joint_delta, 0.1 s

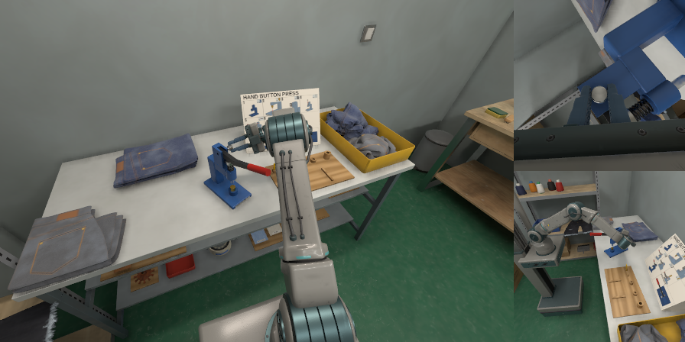R joints 11 58 -14 68 -101 -96 -14, 701 1 216, 13 95 -30, -45 -21 -87, 20. Torso joints 529. Base. Head -18 43. Camera 2 125 745, 69 -22 -69, -31 -95 0

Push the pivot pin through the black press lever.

R495492501515500505494489 B500500500
